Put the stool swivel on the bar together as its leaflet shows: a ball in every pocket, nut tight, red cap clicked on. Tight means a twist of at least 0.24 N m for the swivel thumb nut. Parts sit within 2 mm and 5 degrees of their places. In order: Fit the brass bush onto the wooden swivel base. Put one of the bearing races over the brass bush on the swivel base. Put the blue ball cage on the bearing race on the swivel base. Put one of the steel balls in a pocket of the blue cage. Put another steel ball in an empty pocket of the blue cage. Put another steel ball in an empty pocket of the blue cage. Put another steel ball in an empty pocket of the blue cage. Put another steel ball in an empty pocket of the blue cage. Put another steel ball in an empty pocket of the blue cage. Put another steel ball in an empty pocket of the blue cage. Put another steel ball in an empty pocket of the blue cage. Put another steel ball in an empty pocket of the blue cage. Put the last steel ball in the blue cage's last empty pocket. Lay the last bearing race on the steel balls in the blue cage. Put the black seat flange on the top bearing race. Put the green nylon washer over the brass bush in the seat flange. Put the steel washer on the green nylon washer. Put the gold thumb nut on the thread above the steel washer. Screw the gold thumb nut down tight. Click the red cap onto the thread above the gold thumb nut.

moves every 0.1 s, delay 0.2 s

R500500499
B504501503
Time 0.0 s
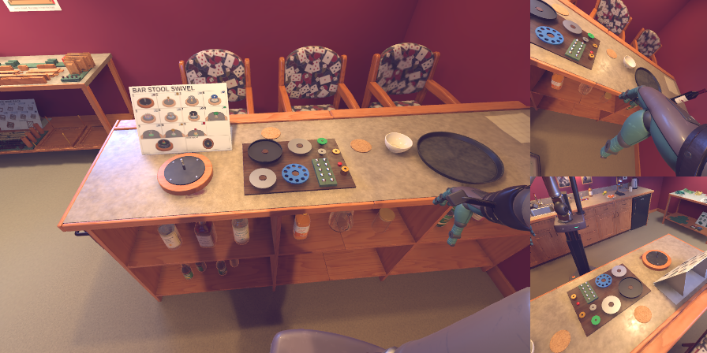C547 R612630333500600500522500597096t515488623i521606624m504606625r487607622l472604602e553532256

B513504511
B526509522
B539514533
B550518541
B556521547
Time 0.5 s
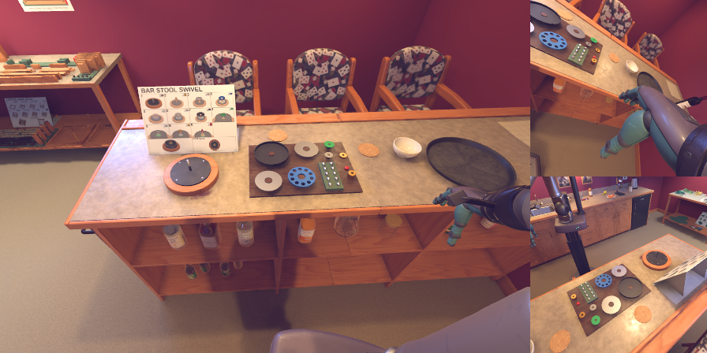C547 R612630334500600500523500597096t515488623i521606624m504606625r487607622l472604602e553532256

B560522550
B560522551
B557521549
B551519544
B542516536
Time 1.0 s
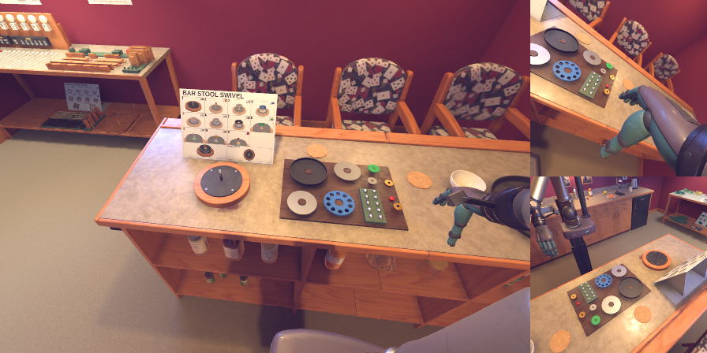C547 R612630333500600500522500597096t515488623i521606624m504606625r487607622l472604602e553532253

B531511526
B519506516
hold
R502499497
hold
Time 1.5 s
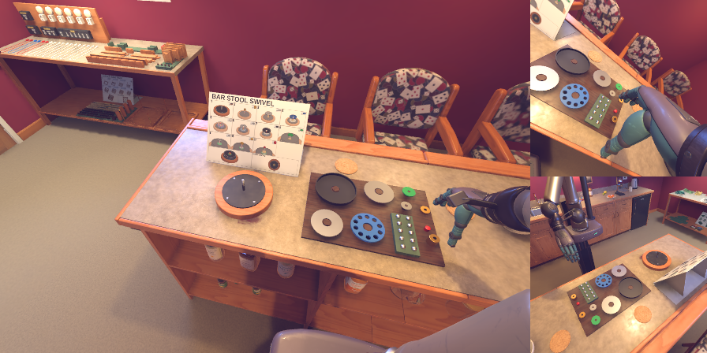C547 R612630332500600500522500597096t515488623i521606624m504606625r487607622l472604602e553532254

hold
hold
hold
hold
hold
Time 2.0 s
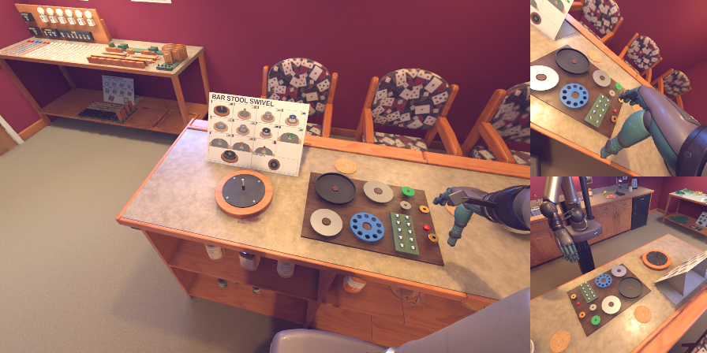C547 R612630333500600500522500597096t515488623i521606624m504606625r487607622l472604602e553532256

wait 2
Ri501500500m501500500r500484501l500495502
Ri502500500r500456492l502471507
Ri502500500m502500500r502438465l506442491
Rr503452448l507441463
Rr502478457l505467455
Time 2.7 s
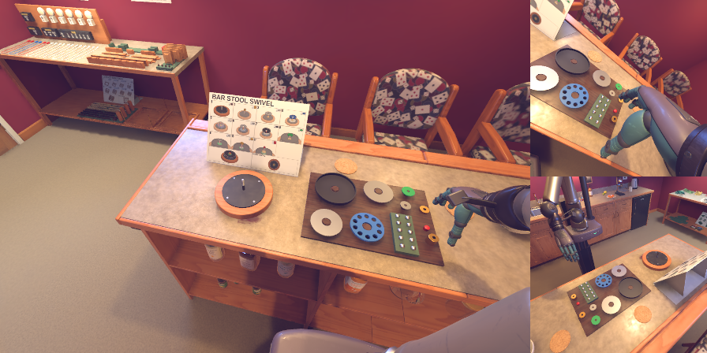C547 R612630333500600500522500597096t515488623i522605624m505606625r487587622l472595606e553532256

Rl501493467
Rr500500495l500500489
Rt500503501i501496501m500496500r500501496l500500495
R505506502500503500500t500512501i501485501m500488500
R511515506500506500500m500488500
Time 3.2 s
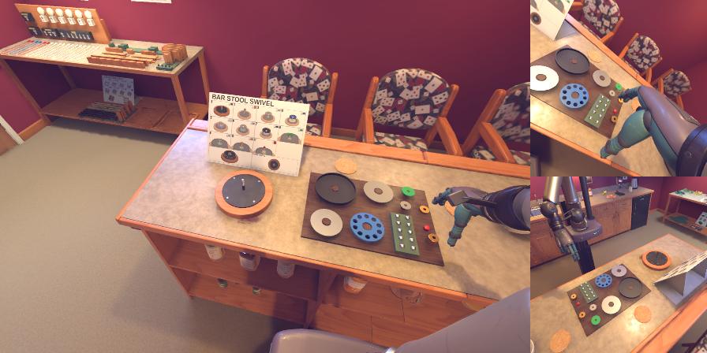C547 R612630333500600500522500597096t515488623i523606624m506606625r490539569l478539562e553532256

R520528513500511500500t500513500i500489500m500488500
R527538518500515500500t500511500i500489500m500488500
R532546521500518500500t500513500i500488500m500488500
R534549521500520499500t500512500i500490500m500488500
R534550521501520499500t500507500i499500500m500498500
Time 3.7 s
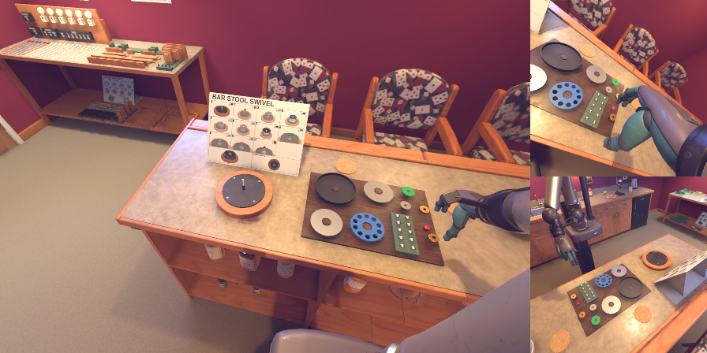C547 R618638337500600500533501594070t515504624i524588626m506590625r490540566l478539560e560534263

R534549522501520499500t500501500i500498500m500498500
R533548521501519499500t500503500i500496500m500497500
R532547521500519499500t501513498i500490499m500491498r500500497l501501498
R527546517500516499500t500502500i500498500m500498500r501500500l501500500
R520544513500512499500i500503500r500500501
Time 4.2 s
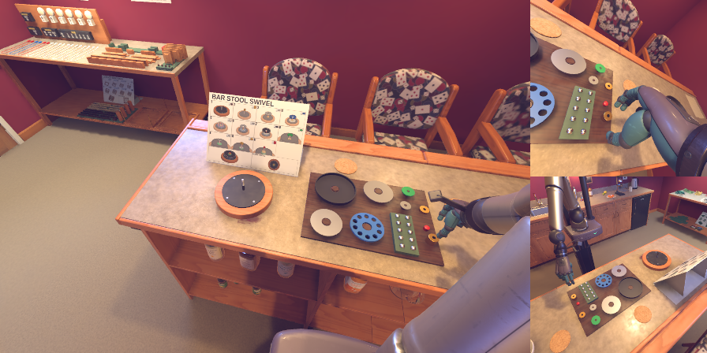C547 R633660347499600500559500581050t515514624i524578626m506580625r490540566l478539560e576543281

R512538507501507499500t499494501l500500501
R505531502501504499500
R502519500
hold
R499502500
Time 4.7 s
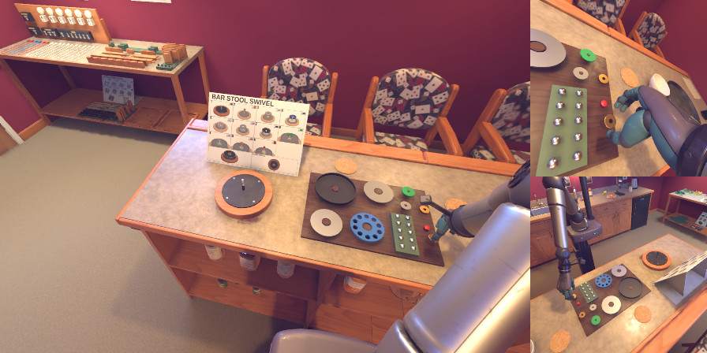C547 R641678352500600500572500569046t515516624i524578625m506578625r490540566l479539560e588555292

hold
hold
hold
hold
R499499498
hold
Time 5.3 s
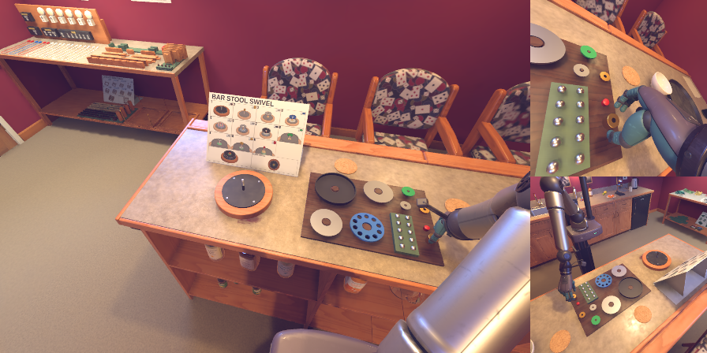C547 R641681352500600500572500569047t515516625i524578625m506578625r490540566l479539560e590557292

hold
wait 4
R500506499
R500513499
R501518499
R501518499
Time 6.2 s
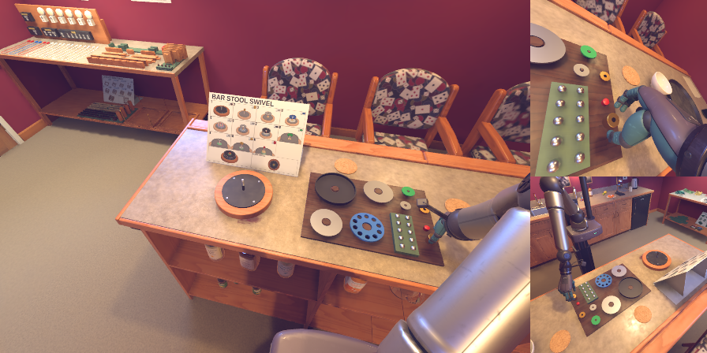C547 R641681352500600500572500569047t515516625i524578625m506578625r490540566l479539560e591557291

R500517500
R499515500
R499510499
R499504499
hold
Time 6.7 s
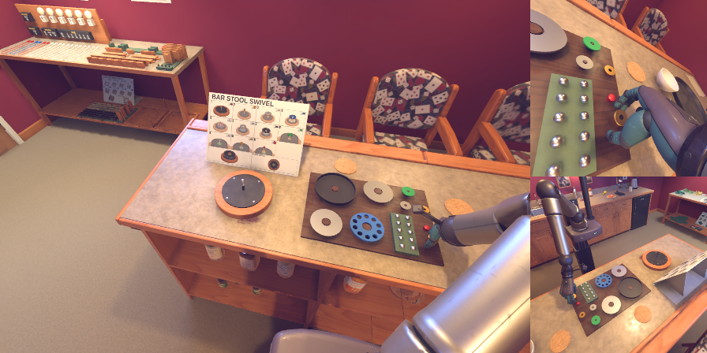C547 R642689352500600500572500569047t515516625i524578625m506578625r490540566l479539560e598563291

hold
R499499499t500506500i500495500m500495500
R499496498
R499494498i500495500m500495500
R499493498t500505500i500495500m500495500
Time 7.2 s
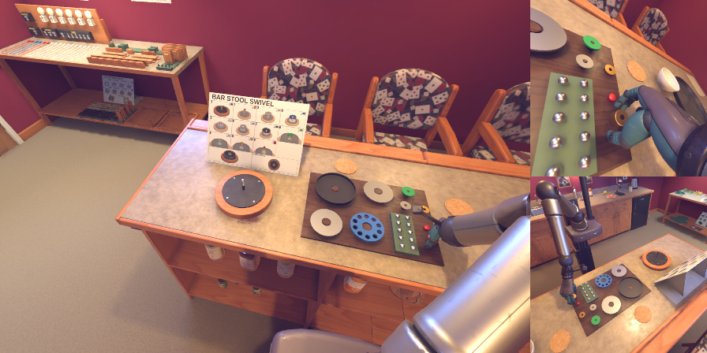C547 R642689352500600500572500569046t515516624i524577625m506577625r490540566l479539560e598563292

Rt500504500i500495500m500495500
Rt500504500i500495500m500495500
Rt500504500i500495500m500499500
Rt500505500i500495500m500501500
Rt500500499i500497500
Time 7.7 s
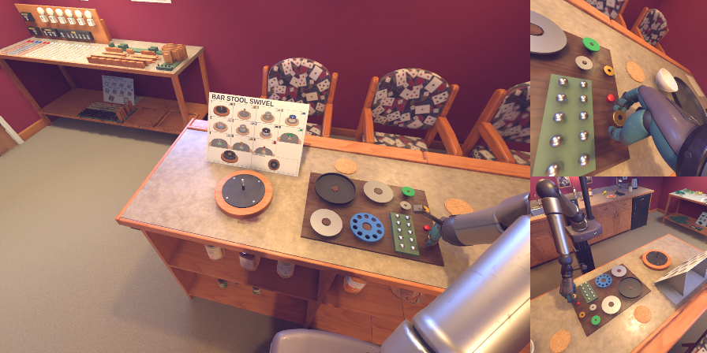C547 R642688352500600500572500569030t515524625i524569625m506569626r490540566l479539560e597562291

Rt501509498i499496499m500494499r500500499l500500499
Rt502518495i498491497m500489497r500500497l501500497
Rt502522493i498490496m500488496
Ri499490497m500490496r500500497
Rt502521493i499490497m500489496r500500497l501500497
hold
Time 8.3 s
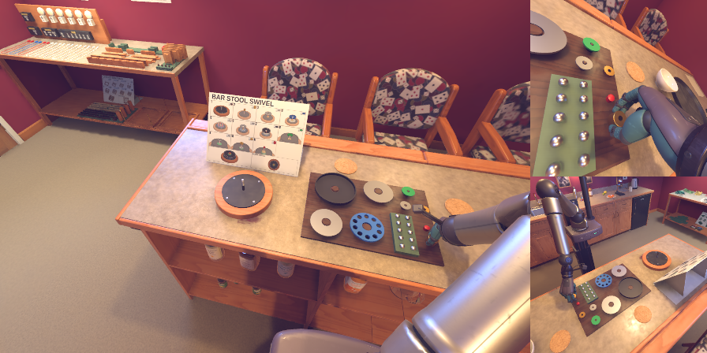C547 R642688352500600500572500569024t515527624i523565625m506567625r490540564l479539557e597562291

R499496500r500500497
R499484500t501517496i498492498m500490497r500500497l500500498
R498471500l500500498
R494463500500499500500t501517495r500501497l500501498
R488463502500498500500t501520494i499490498m499489496
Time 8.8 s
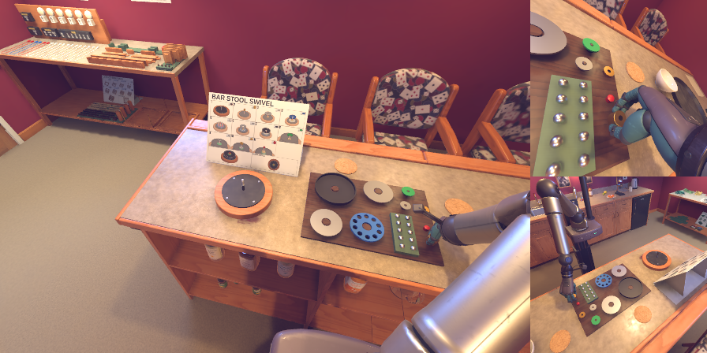C547 R641687352500600500572500569023t516528624i524565625m506568626r490540560l479539554e595561291

R478470505500496500500t502523492i499489497m499488495l500501499
R469478509500495500500t502525491i498488496m499487494r500501499l500501499
R455487513500493500500
R444491516500491501500r499501499l500501499
R437493518500489501500r499501499
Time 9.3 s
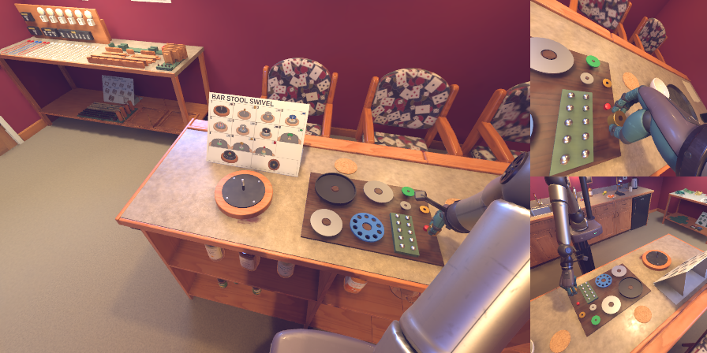C547 R635673354500600500570499572023t515528624i524564625m506568625r490541557l479541552e581551292

R435493519500488500500
R434494519500488500500
R433494519500489500500
R433494519500489500500
R434493520500489500500
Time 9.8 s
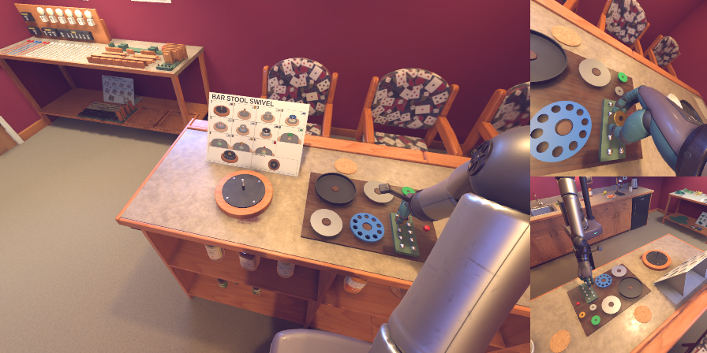C547 R609670362500600500557500582022t515529624i524564625m505568625r490542556l478542551e569547293

R434494519500489500500
R434493519500489500500
R434494519500488500500
R434493520500488500500
R435493520500489501500e446507503
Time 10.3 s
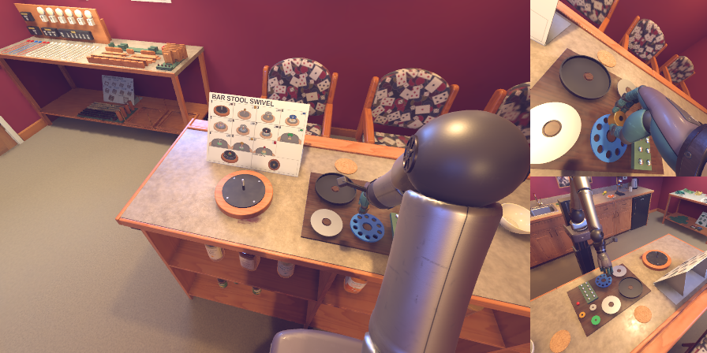C547 R580667371500600500543500590022t515529624i524564625m505568625r490542556l478542551e550545296

R434493519500489501500e443509501
R434493519500489500500t501523492m501486495r500501500e444512499
R434493519501488500500e448514497
R435493519501489500500e451515496
R435493519501489500500
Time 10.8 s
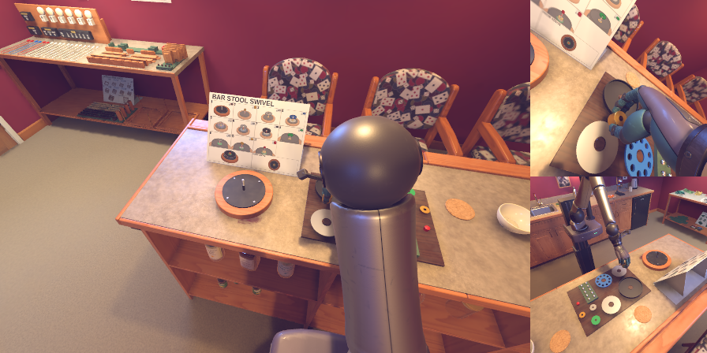C547 R551665381500600500527500596022t515529624i524564625m505568625r490542556l478542551e527548297

R435493519500489500500
R435494519500488500500
R435494519500489500500
R435493519501489500500
R435493519501489500500
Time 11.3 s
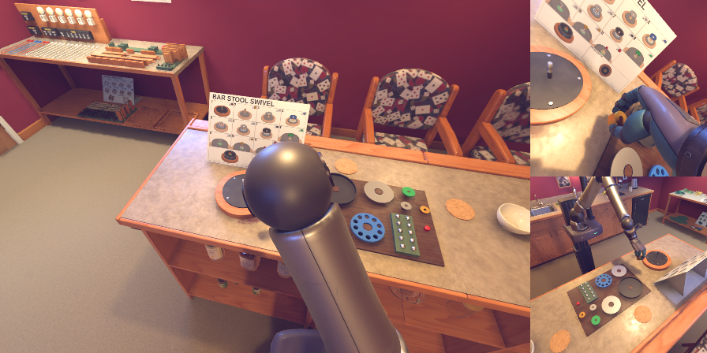C547 R522662390500600500510500600022t515529624i524564625m507568626r490543556l478542551e507555295

R435493519501489501500e473523501
R439493518500489501500
R444494516500490501500
R457497512500492500500
R470503508501495500500
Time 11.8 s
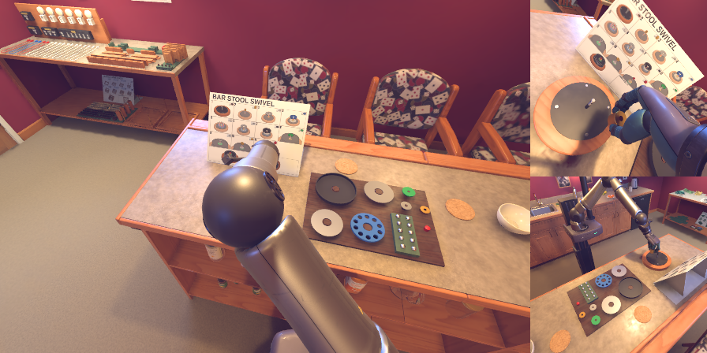C547 R494660399500600500493500600022t514529624i524564625m507568626r490543556l478542551e495564295

R483510504501497500500
R492514501
R498511500
R500505499
hold
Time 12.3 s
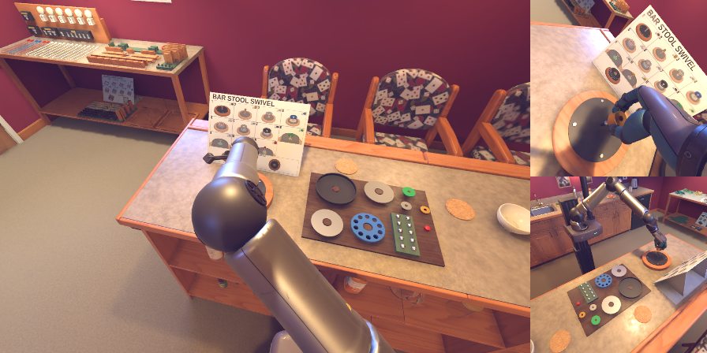C547 R480663403500600500485500599022t514529624i524564625m507568626r490543556l478542551e491571297

R501499498t503524492i498490497m499485494
hold
hold
hold
R502498499
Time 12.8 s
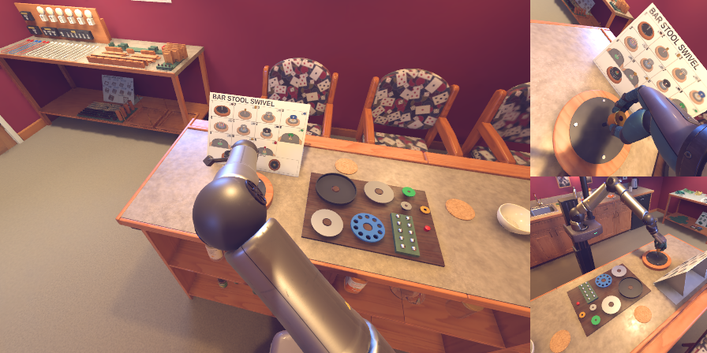C547 R480665403500600501485499599022t515529624i524564625m506568626r490543556l478542551e491571298

R503498498
hold
hold
hold
R501498499
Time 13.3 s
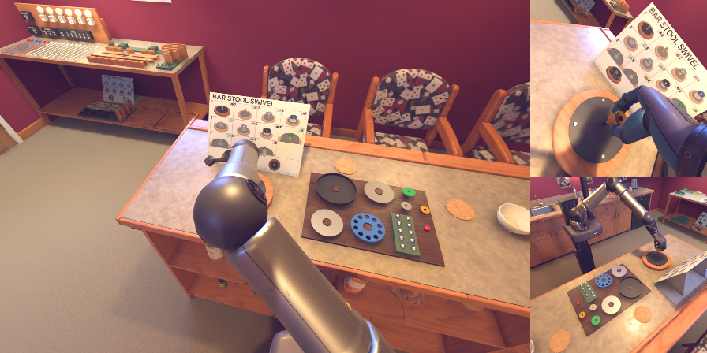C547 R481664403500600501485499599022t515529624i524564625m506568626r490543556l478542551e491571298

hold
hold
R502500501500500499500
R503501502501500497500
R503501502
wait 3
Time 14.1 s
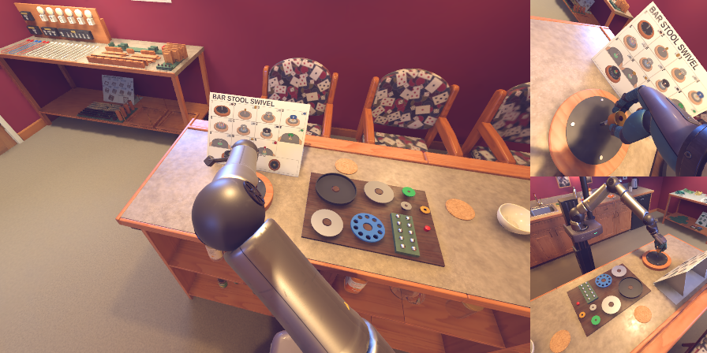C547 R481665404502600501485499599022t515529624i524564625m506568626r490543556l478542551e490572298

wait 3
R501502499500500499500
R500505499499500499500
R500508499
R501507499
R501504499
R501501498
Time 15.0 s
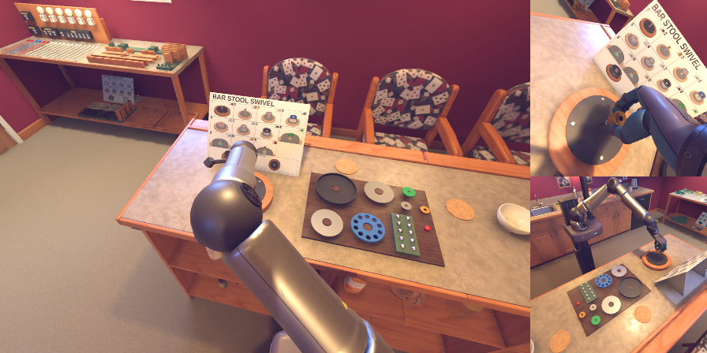C547 R481667404503600501485500599022t515529624i524564625m506568626r490543556l478542551e489574298

hold
hold
hold
R501506499
R501514499501500501500
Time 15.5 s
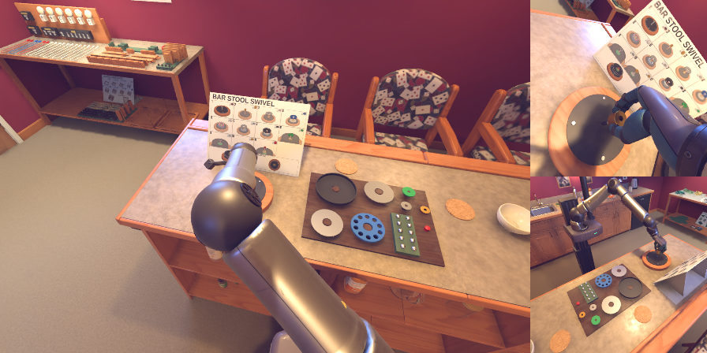C547 R481668404504600501485500599022t515529624i524564625m506568626r490543556l478542551e489574299

R501518499e498510506
R502516499
R501515498
R501516498
R501517498
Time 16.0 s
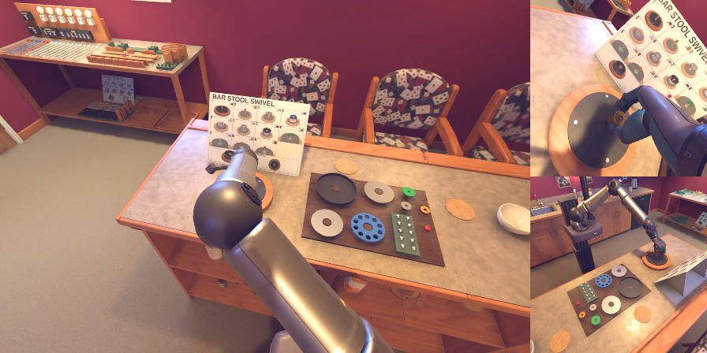C547 R481674404503600501485499599022t515529624i524564625m506568626r490543556l478542551e489577301

R501515499
R501510498
hold
hold
hold
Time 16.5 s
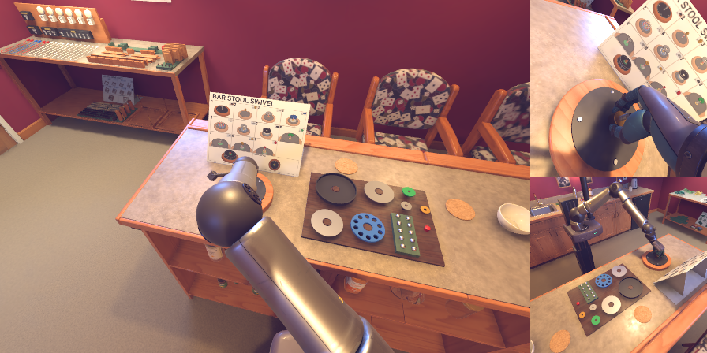C547 R481681404503600501485499599022t515529624i524564625m506568625r490543556l478542551e489580303

R501500499t502519494i499494498
Rt499503500i500513500m500498497r500499504l500500501
Rt500474502i502540496m500525498r499501530l502495514
Rt501447491i502557487m499547492r497534556l500507542
Rt499443485i498548485m498554487r497580546l495547551
Rt499460481i496526487r499588517l487585520
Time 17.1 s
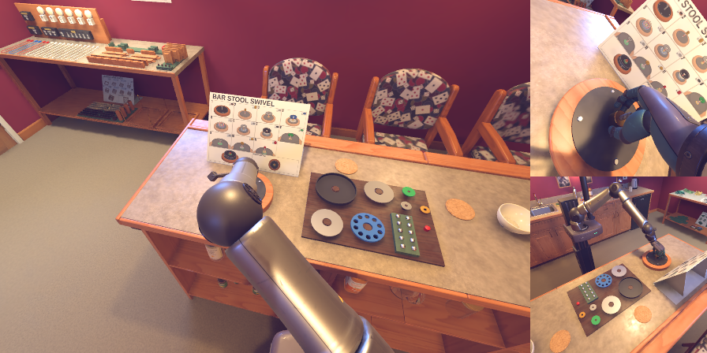C547 R481681404503600501485499599053t515516626i525589625m506580624r489539574l479537559e489580304

Rt499482488i496512492l490572495
R501499498t501494494m500508494l497538482
Rt501497497m500505496l501511490
R501492498t501506506i500488510m500489509r500487510l503494506
R501479499t500511509i500488510m500489510
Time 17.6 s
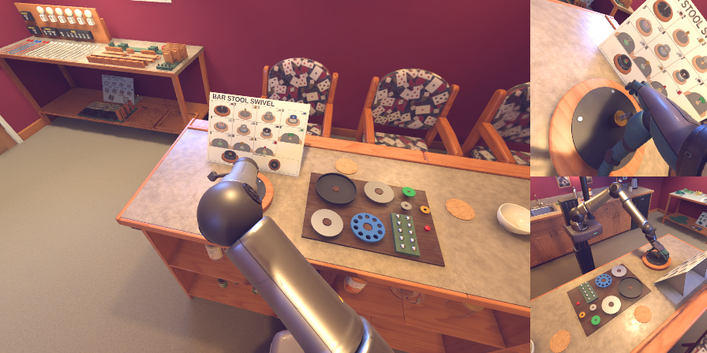C547 R481681404503600501485499599096t515465608i521629608m504628610r488631605l469621589e489580304

R502467498t500511508i500487509m500488509r500487509
R505460497500501500500t500509505m500495503
R510463494500502500500t500500501m500500499
R516470491500503500500t500494497m500499501
R525481487501505500500t500497498e503484487
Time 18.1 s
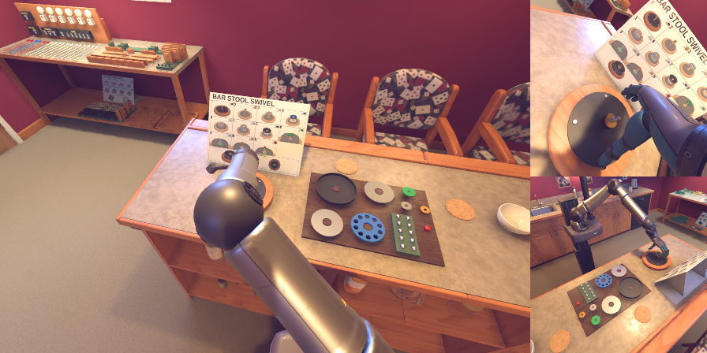C547 R482671404503600501485499599096t515477617i521615618m504616619r488616616l471613596e490575300

R535491482501507500500t500501500e505483488
R544499478502509500500t500504502e509482490
R552504474502511500500t500505502
R557507472503512500500i500498501m500499500
R559508471503512500500t500499500i500501500m499500500
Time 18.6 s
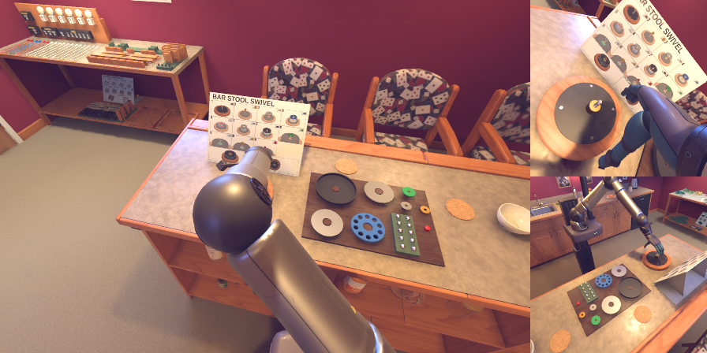C547 R495665398503600503495497600096t515476617i521615619m504615620r488616616l471613596e492567295

R559509471503512500500t500501501m500499500
R559509471502512500500t500500501i500501500m500501500
R559509471502512501500t500501500
R559509470502512501500
R559508470502512500500
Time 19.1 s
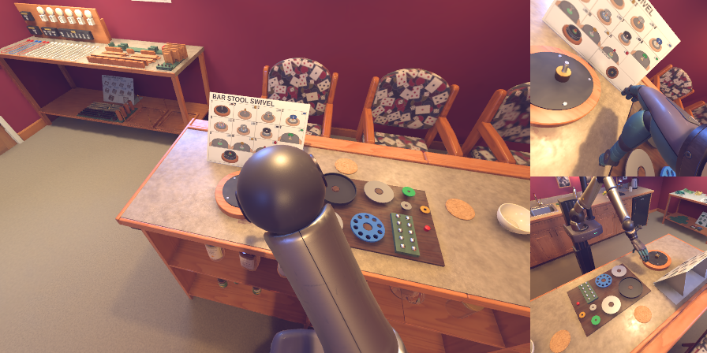C547 R520669386503600507513493599096t515478618i521615619m504615620r488616616l471613596e507555295

R558508471502512500500
R553508473502511500500
R546508477502510501500
R536511481502508500500
R526516487501506500500
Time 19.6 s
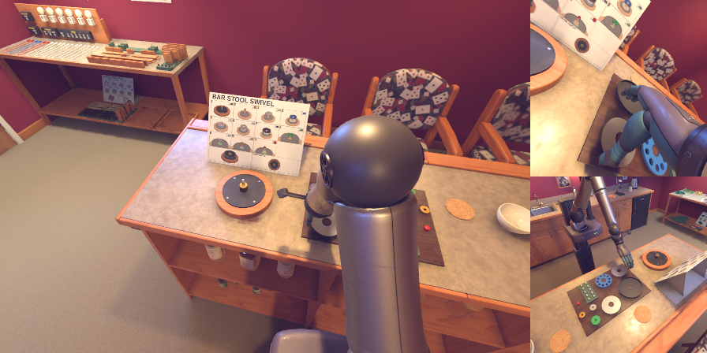C547 R545672374504599510531490595096t515479617i521615619m504616620r488616616l471613596e530548298

R516521491
R509524495
R504520497
hold
hold
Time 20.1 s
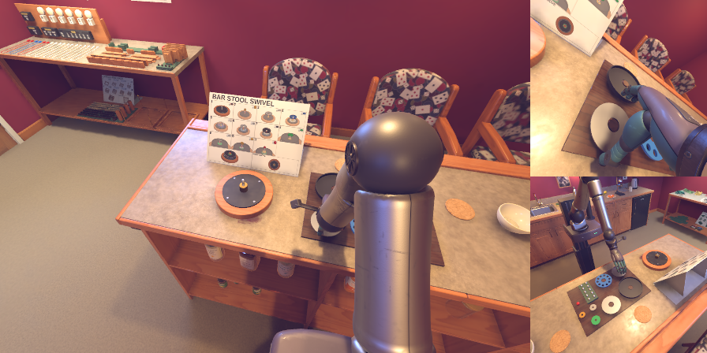C547 R554681369505599510537489592096t515479617i521615619m504616620r488616616l471613596e539550303

hold
hold
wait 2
R503506500
R505512502
R505517502
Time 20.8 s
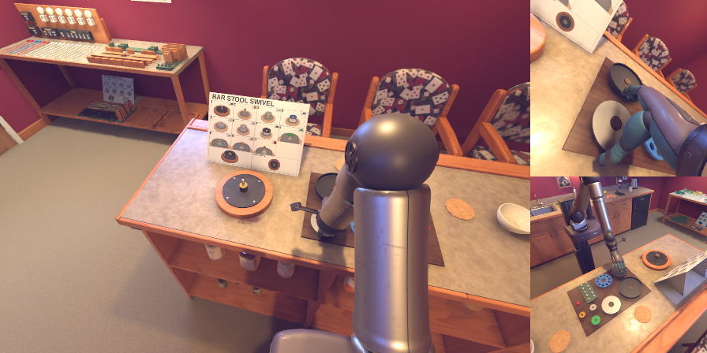C547 R554683369505599510537489592096t515479617i521615619m504616620r488616616l471613596e540552306

R503516502
R502511502
R503505504
hold
hold
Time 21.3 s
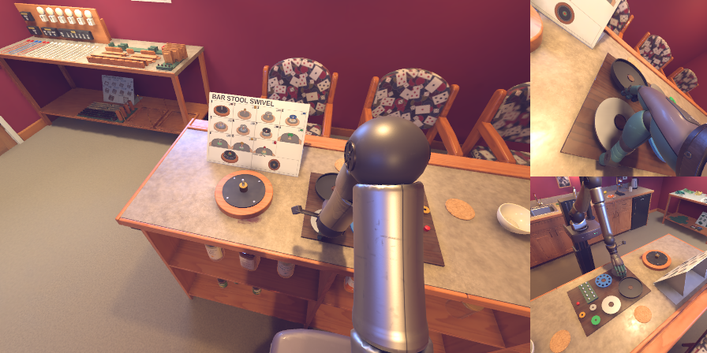C547 R555689370505599510537489592096t515479617i521615619m504616620r488616616l471613596e542557311

Rt499501501
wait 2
Rt500501500i501494502m500494501r499494502
Rr498494502
Ri501494502m500494501r498494502
Ri500494502m500494501r499494502
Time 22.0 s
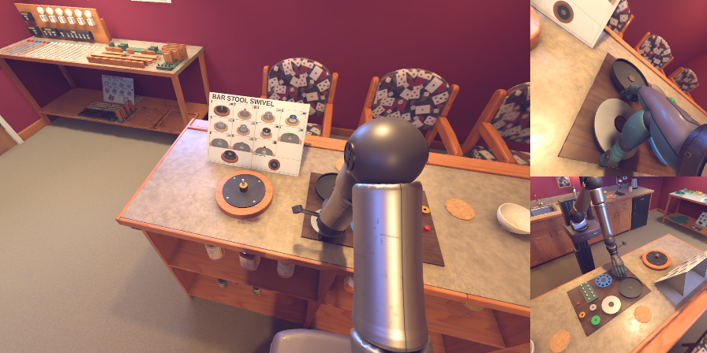C547 R555689372505599510537489592096t515478618i521614620m504615620r488614617l471613596e542557312

Ri500494502m500494501r500494502
Ri500494502m500494501r500494502
Ri500494501m500494501r501494501
Ri500494501m500495501r501494501
Ri500494501m500495501r501494501
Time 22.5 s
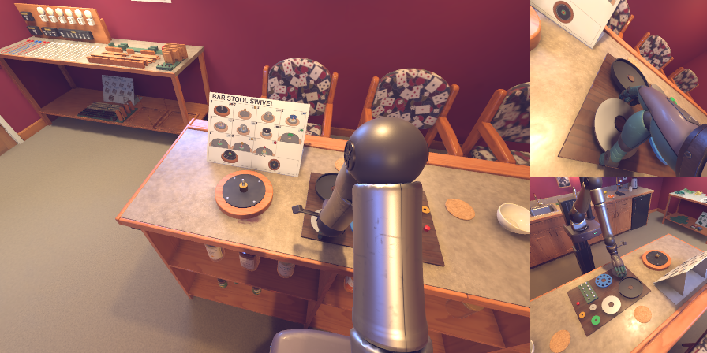C547 R555689372505599510537489592096t515479618i522603623m504604622r486604620l471613596e542557312

Ri500494501m500495501r500494501
Ri500494501m499495501r500494501
Ri499494501r500494501
Rr500494501
Ri499497500r500494500
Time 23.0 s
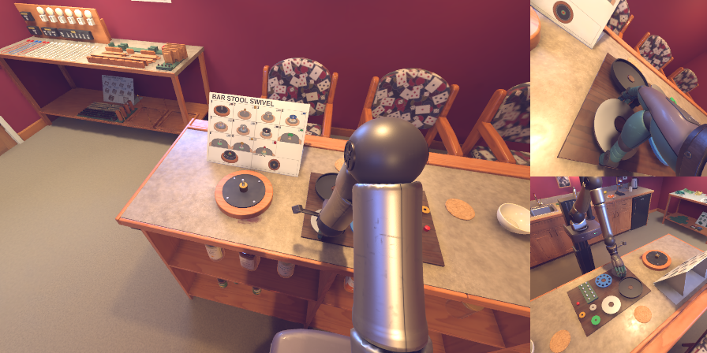C547 R555689372505599511537488592096t516479618i522596624m504598624r487596621l471613596e542557312

Rt498501500
Rm501498500
R500500498
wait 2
R501497499
R501495499
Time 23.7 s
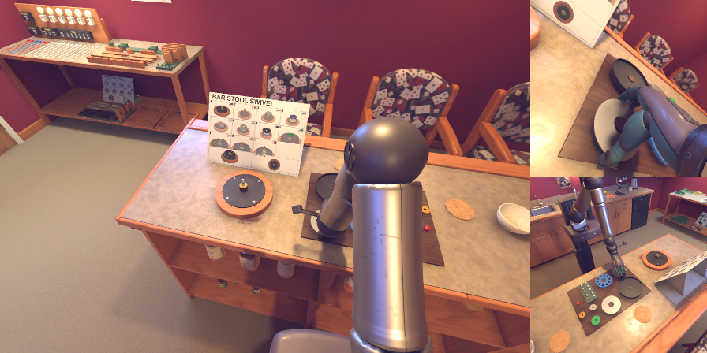C547 R555689372505599511537488592096t516478617i521596624m504598624r486595621l471613596e542557312

hold
hold
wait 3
R501500499
R500503498
hold
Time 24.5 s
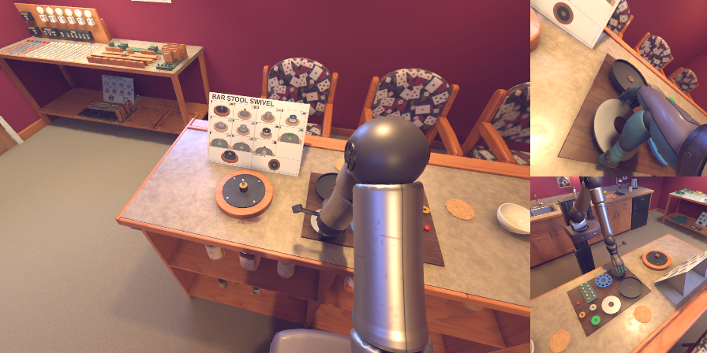C547 R555688371505599510537489592096t516478617i521596624m504598624r486595621l471613596e542557311

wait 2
Rt499500500i500499500m500499500r500497500
R501498499t501500500i500499500m500499500r500499500
R501491499t501498499i500502500m500502500r500502500l500502498
R501483499t503495497i500504500m500504500r500504500l500504496
R501478499t500491495i500514499m500516497r500515498l499508493
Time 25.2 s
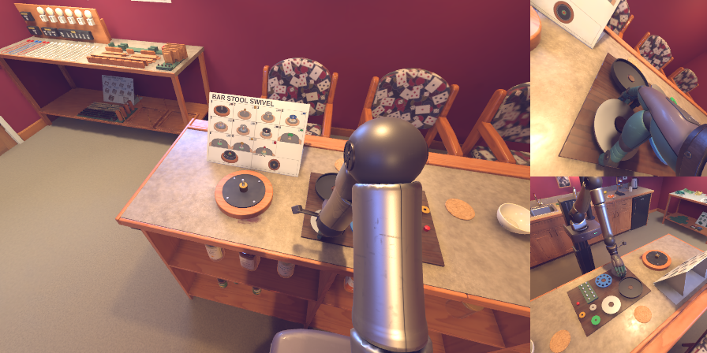C547 R555689371505599510537489592096t516478617i521596624m504598624r486595621l471613596e542557312

R500480498t497492494i500519494m500517496r501517496l500505496
Rt497497497i500513494m500512496r501515495l501500501
R501494499t498504502l501494506
Rt499507505i500501498l501494506
R501499499t499508505
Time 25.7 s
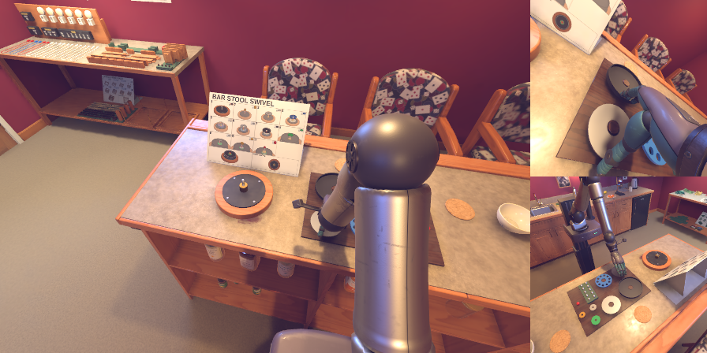C547 R555682372504599511537488592096t516468611i521614621m504615620r487613618l471619590e541552306

hold
Rt501503502m500500501
Rt503502501
hold
Rt499501500
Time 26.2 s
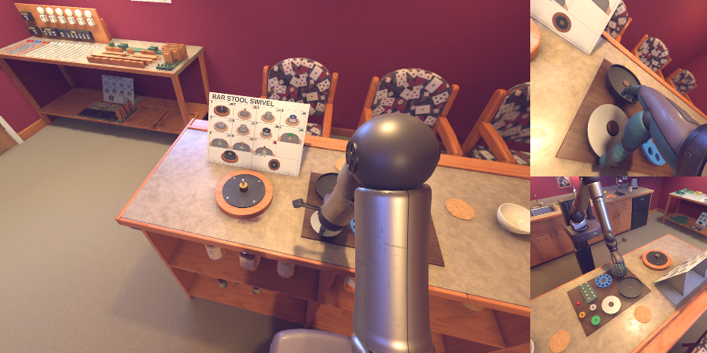C547 R555682372505599510537489592096t515477617i521615619m504616620r487616616l472613596e540552306

Rt498500500
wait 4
R502499499
hold
hold
hold
R500497499501497500500
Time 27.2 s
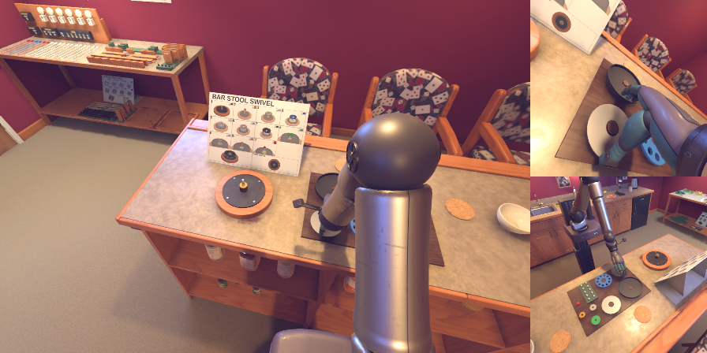C547 R555682372505599510537489592096t515479618i521615619m504616620r487616616l472613596e541552306

R500495498501493500500
R501496497500487500500
R501497496500483500500
R501499495500480501500
R500499495500478501500
R500500495500477501500
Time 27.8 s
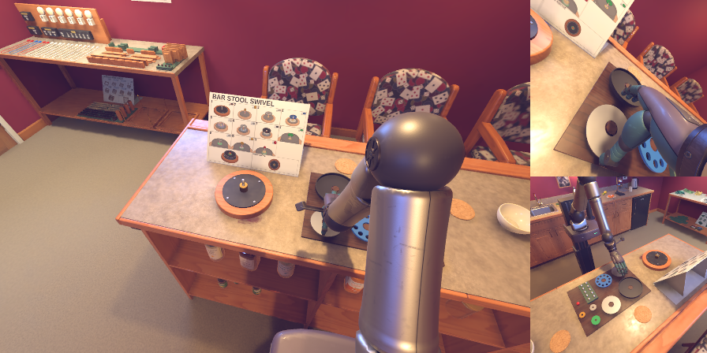C547 R555681371504599511525488596096t515479618i521615619m504616620r487616616l472613596e548551305

R499500495500477500500
R500500495500478500500
R500499496500479501500
R501501497500483501500
R501502497500488501500
